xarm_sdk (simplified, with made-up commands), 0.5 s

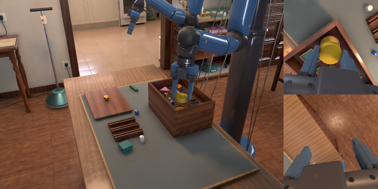R 471 -343 1022, 32 -11 -94, -31 -95 0, 94. L 404 388 952, 9 11 -99, 82 -58 1, 48. Base. Camera 726 1176 1436, -18 -85 -50, -98 21 -2
right.set_servo_cartesian([471.1, -342.6, 1022.0, 179.9, -19.7, -17.8])
right.set_gripper_position(850)
left.set_servo_cartesian([403.9, 388.2, 951.8, 179.6, -8.0, 54.7])
left.set_gripper_position(438)
base.move(0.0, 0.0, 0.0)

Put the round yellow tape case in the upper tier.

right.set_servo_cartesian([471.1, -342.7, 1021.9, 179.9, -19.7, -17.8])
left.set_servo_cartesian([402.8, 387.7, 923.5, 179.7, -8.0, 54.7])
left.set_gripper_position(394)
base.move(0.1, 0.0, 0.0)
